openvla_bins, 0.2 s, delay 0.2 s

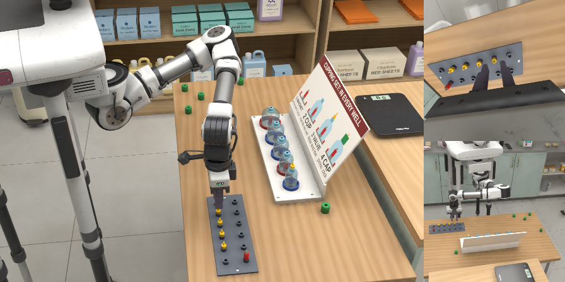R 17 153 1317, 2 79 61, -10 -60 79, 26. Base. Camera 991, -2 -79 -61

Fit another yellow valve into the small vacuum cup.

128 136 135 128 128 128 60 128 128 128
